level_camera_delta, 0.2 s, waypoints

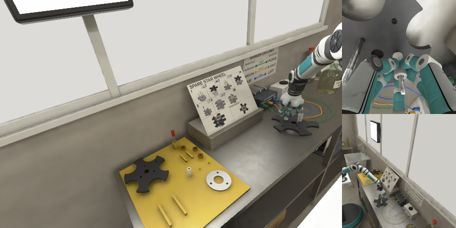R 590 575 854, 7 97 23, 15 -24 96, 15, tips 0 -14 147, 15 -4 146, 9 14 147, -9 13 147, -14 -4 147. Base. Camera 1489, -8 48 87, 99 16 0

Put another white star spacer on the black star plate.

R500507500500500500486t501511494i485504491m488488491r510488492l515506491 B500500500
